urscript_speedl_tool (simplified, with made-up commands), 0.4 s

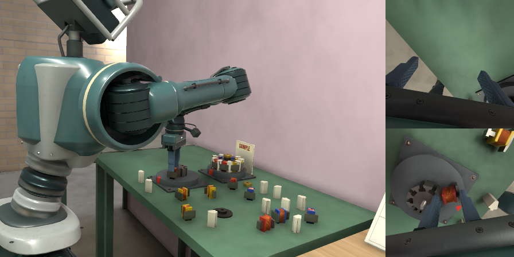R -52 313 1080, 0 100 0, -31 0 -95, 35. L -251 255 1327, 0 100 0, 97 -1 -25, 110. Base. Camera 1206, 1 16 99, 100 -5 0

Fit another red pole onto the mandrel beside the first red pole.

right: speedl(in_tool([0.006, -0.001, -0.032, 0.00, 0.00, 0.00]), a=5)
right: rq_move(173)
left: speedl(in_tool([0.000, 0.000, 0.000, 0.00, 0.00, 0.00]), a=5)
left: rq_move(0)
set_base([0.000, 0.000, 0.000])
